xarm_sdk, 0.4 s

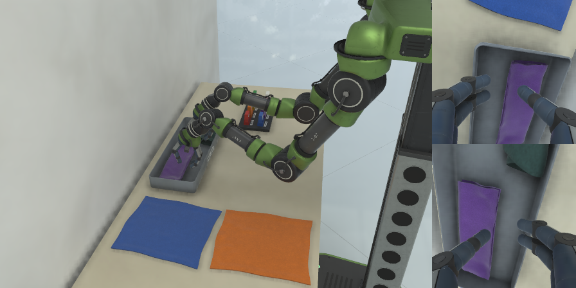R 729 -94 118, 17 8 -98, -90 -40 -19, 35, tips 0 -27 146, 12 26 147, -12 26 146. L 694 107 120, 18 5 -98, 95 24 19, 36, tips 0 27 146, 12 -26 147, -12 -25 146. Base. Camera 16 1257 1080, 36 -75 -55, -91 -40 -4
right.set_servo_cartesian([729.3, -93.5, 117.8, -169.2, 0.4, -65.9])
right.set_gripper_position(239)
right.move_thumb(0.0, -26.7, 145.8)
right.move_index(11.5, 25.8, 146.5)
right.move_middle(-11.5, 25.8, 146.5)
left.set_servo_cartesian([694.1, 107.2, 119.7, 169.2, -0.1, 103.9])
left.set_gripper_position(240)
left.move_thumb(0.0, 27.0, 145.7)
left.move_index(11.5, -25.9, 146.5)
left.move_middle(-11.5, -25.4, 146.5)
base.move(0.0, 0.0, 0.0)

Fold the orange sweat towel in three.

right.set_servo_cartesian([727.6, -90.8, 119.5, -169.1, 0.2, -65.9])
right.set_gripper_position(241)
right.move_thumb(0.0, -27.1, 145.5)
right.move_index(11.5, 26.7, 146.4)
right.move_middle(-11.5, 25.9, 146.5)
left.set_servo_cartesian([692.4, 109.8, 120.6, 169.1, 0.2, 103.9])
left.set_gripper_position(243)
left.move_thumb(0.0, 27.6, 145.9)
left.move_index(11.5, -26.7, 146.8)
left.move_middle(-11.5, -25.5, 146.4)
base.move(-43.6, 64.2, 0.0)
